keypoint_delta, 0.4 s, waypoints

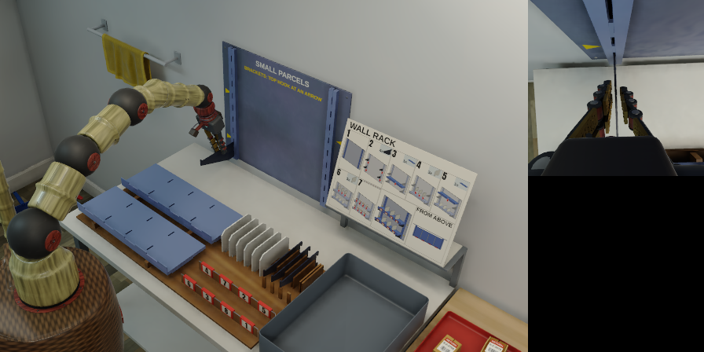R -153 1314 1922, 21 95 24, 75 0 -66, 14. Camera 1425, 0 60 80, 100 -1 0

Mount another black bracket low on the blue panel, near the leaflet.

R497471488500500500500500500
